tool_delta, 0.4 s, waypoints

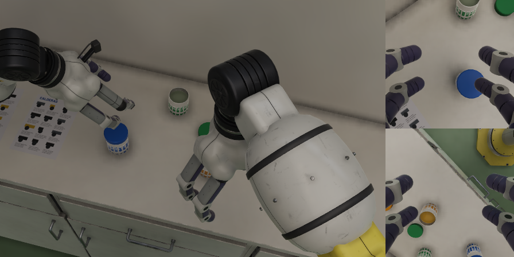R 132 831 347, 6 99 -11, -83 0 -55, 115, tips 30 -71 234, 29 70 234, -29 70 234, -29 -70 234. L -173 929 646, 41 86 32, 63 -1 -78, 90, tips 29 58 235, 29 -58 235, -29 -58 235, -29 57 235. Camera 1110, 6 86 51, 100 -6 0

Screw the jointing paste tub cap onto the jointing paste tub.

R462497517511514449501t500500500i500500500m500500500r500500500 L540544542514486478501t500500500i500500500m500500500r500500500
